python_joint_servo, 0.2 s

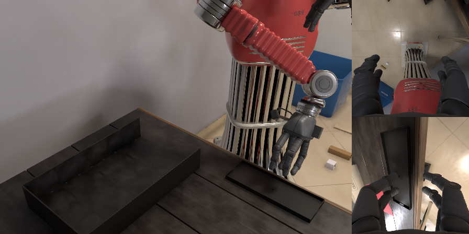R joints 111 12 -125 86 -105 74 124, 638 -132 35, 37 -38 -85, -59 60 -53, 53, tips 18 -35 147, 18 35 146, -18 35 146, -18 -34 147. L joints 124 30 -77 120 -58 99 5, 343 74 318, 0 0 -100, 0 -100 0, 126, tips 18 74 147, 18 -74 147, -18 -74 147, -18 74 147. Torso joints 311. Camera 1345 -476 660, -84 7 -54, 8 100 0
right.servo_j([1.929, 0.202, -2.190, 1.498, -1.828, 1.296, 2.171])
right.gripper.move(0.053)
right.move_thumb(0.018, -0.035, 0.147)
right.move_index(0.018, 0.035, 0.146)
right.move_middle(-0.018, 0.035, 0.146)
right.move_ring(-0.018, -0.034, 0.147)
left.servo_j([2.165, 0.528, -1.353, 2.099, -1.008, 1.736, 0.092])
left.gripper.move(0.126)
left.move_thumb(0.018, 0.074, 0.147)
left.move_index(0.018, -0.074, 0.147)
left.move_middle(-0.018, -0.074, 0.147)
left.move_ring(-0.018, 0.074, 0.147)
torso.move(0.311)

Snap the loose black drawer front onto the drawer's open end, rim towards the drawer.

right.servo_j([1.923, 0.199, -2.192, 1.491, -1.830, 1.293, 2.170])
right.move_ring(-0.018, -0.035, 0.146)
